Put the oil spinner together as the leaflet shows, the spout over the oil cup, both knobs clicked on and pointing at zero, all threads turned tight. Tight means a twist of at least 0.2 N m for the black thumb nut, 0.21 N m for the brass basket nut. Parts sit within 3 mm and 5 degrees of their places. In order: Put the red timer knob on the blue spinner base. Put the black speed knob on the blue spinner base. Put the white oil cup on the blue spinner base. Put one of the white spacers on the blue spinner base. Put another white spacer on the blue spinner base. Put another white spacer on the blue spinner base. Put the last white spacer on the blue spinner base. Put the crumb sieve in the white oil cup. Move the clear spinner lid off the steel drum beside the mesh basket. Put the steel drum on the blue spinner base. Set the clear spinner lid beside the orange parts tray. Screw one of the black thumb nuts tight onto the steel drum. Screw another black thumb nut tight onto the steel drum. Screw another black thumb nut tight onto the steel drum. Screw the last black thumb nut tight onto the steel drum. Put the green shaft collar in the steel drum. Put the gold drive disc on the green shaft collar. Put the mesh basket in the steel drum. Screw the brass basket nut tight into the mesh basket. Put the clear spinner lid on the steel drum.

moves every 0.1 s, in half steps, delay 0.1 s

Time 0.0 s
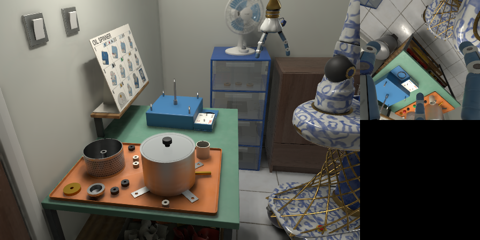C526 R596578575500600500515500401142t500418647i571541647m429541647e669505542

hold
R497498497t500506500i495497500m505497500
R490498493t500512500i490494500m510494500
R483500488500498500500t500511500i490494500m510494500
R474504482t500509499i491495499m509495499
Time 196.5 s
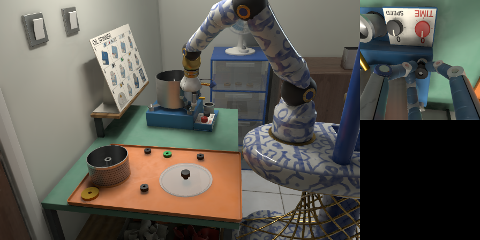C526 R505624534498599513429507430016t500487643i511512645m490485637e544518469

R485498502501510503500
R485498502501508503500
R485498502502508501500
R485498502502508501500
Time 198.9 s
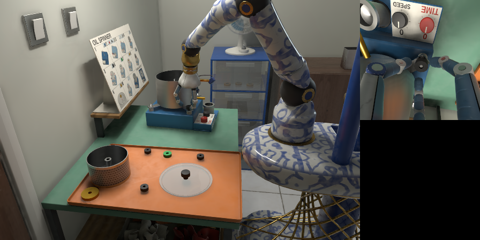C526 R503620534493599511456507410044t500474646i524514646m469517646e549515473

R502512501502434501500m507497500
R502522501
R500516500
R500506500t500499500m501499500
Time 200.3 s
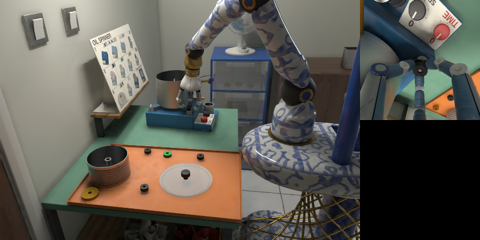C526 R502624534490599509482507402020t500482643i517510644m485508643e550514477

R500498500502522501500
R500498500502514501500
R501498498501510503500
R501498498501508503500
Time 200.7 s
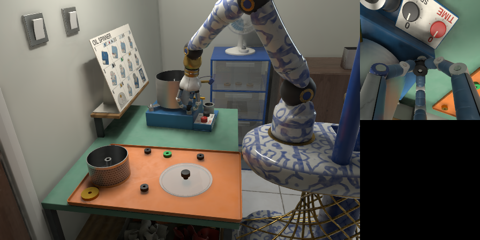C526 R502624534491599510469507405019t500482643i518508644m487510643e549515476

R500498500502508501500i464484472
R500498500500508500500
R500498500500508500500m529480475
R500498500502506501500e497502489
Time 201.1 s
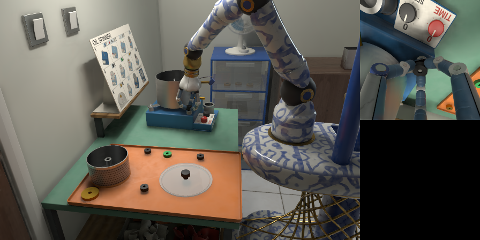C526 R502624534492599510462506408019t500483643i518507644m487510643e549515475

R501498498502506501500e497502489
R501498498501508503500i463486472m529478475e498502493
R500498500499510502500
R500498500500508500500
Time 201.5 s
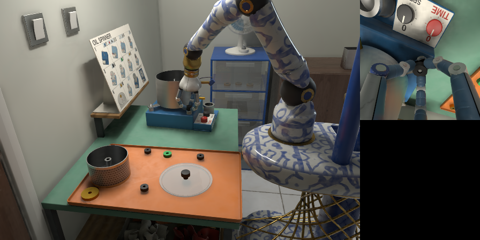C526 R503624534492599511457507410019t500483643i517506644m487510643e548516473

R500498500500508500500
R500498500502508501500i463489472m528477474
R500498500502510501500
R498498499500510500500
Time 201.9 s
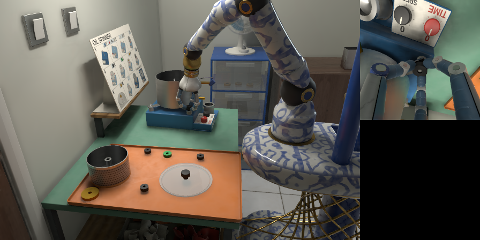C526 R503624534493599512452507412018t500483643i517505643m487511643e547516472

R498498499500508500500
R500498500500508500500i462491473m527475475
R500498500500510500500
R498498499500510500500t501524485i462493472m526474474
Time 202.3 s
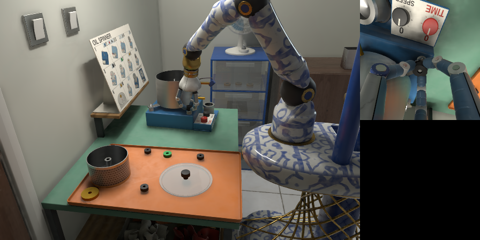C526 R503624534494599512447507415018t500483643i517505643m487511643e546517472

R498498499500510500500
R498498499500510500500
R498498499502510501500t501524485i461494473m526473474
R498498499502510501500
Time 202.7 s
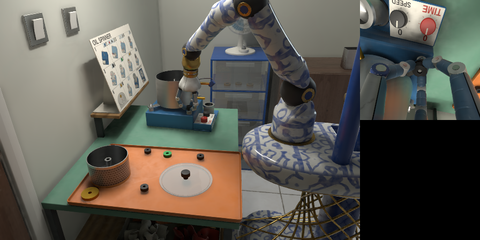C526 R503624534495599512442507419018t500483643i517504643m488511643e546517471

R498498499500510500500t501524485i460496472m525471473
R498498499499510502500
R498498499499508502500
hold
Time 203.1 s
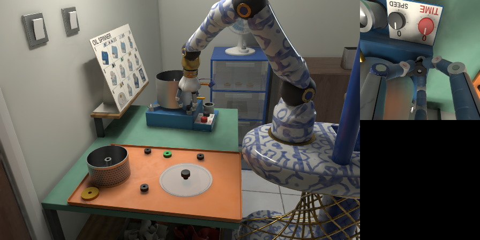C526 R503624534495599513438507422018t500483643i517504643m487511643e546517470

Rt501524485i460498473m525470472
hold
R497498501500502500500t501519489i467496479m523476478
R497498501500496500500t500507497i489497495m508492495
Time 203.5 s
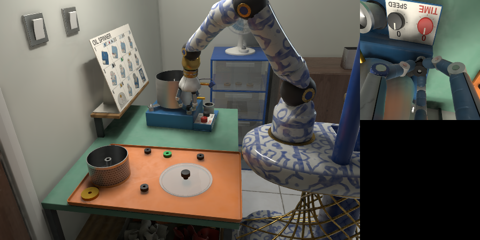C526 R503624534495599513438507422018t500483643i517504643m487511643e545517470

R497498501500492500500t500499500i500500501m500500501
Rt500499500i500501500m499501500
R500498500t500499500i500501500m498500500
Ri499501499
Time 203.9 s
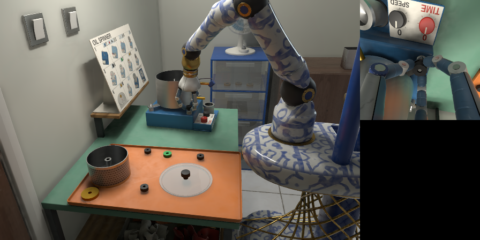C526 R502624534494599512441507420023t500480644i520504644m486513644e546517471

Rt500500499
hold
Ri498501499
R500496500
R499480496
R495462488500504500500t500501500i497501499m501500500
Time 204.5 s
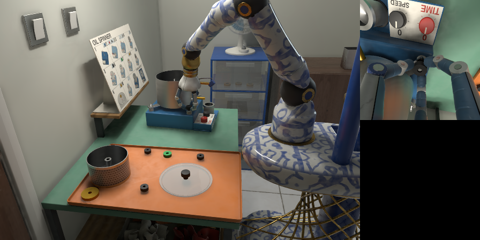C526 R502622533495599513441507420024t500479643i520505644m485512644e547516471

R487452467499512502500i497500499
R479456445497520501500t500499501i501503501m497500501e521494460
R469474419495530503500t500496502i503504503m495500502e510502449
R460494400493536502500t500495502i504505503m494501502e501512442
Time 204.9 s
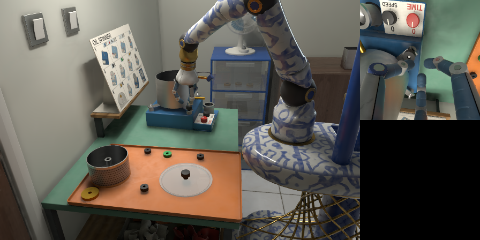C526 R498614523494599512430504429025t500479644i519508644m483512645e552515463

R459510391493540502500t500496502i503504502m495501502e494518439
R459520391493540502500i502503501e490524438
R461526391493540502500m498500501e487530440
R460528393493540502500e487534441
